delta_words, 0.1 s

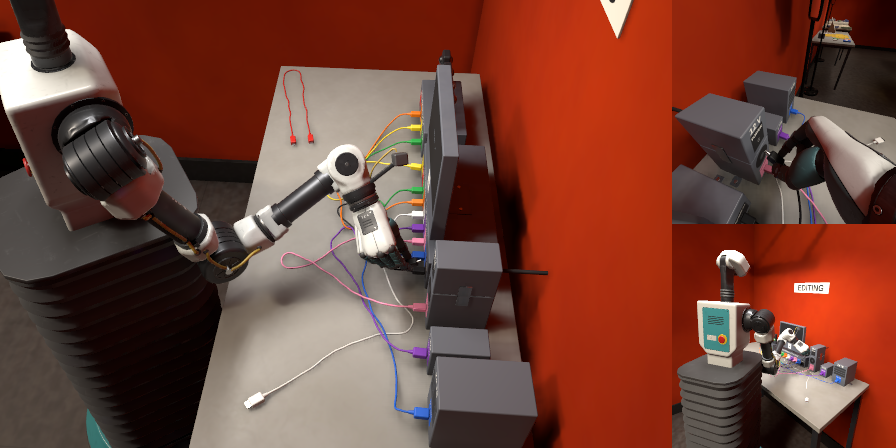R 135 935 769, 56 83 -2, -4 0 -100, 4, tips 17 33 125, 16 59 126, 7 45 63, -10 43 56, -22 41 52. Base. Camera 1089, 0 73 68, 100 0 0

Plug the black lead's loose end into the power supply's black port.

R right 4 down 1 near 7 tipaway 0 close 4t501508498i501492497m500501499r500499500l500500500 B500500500
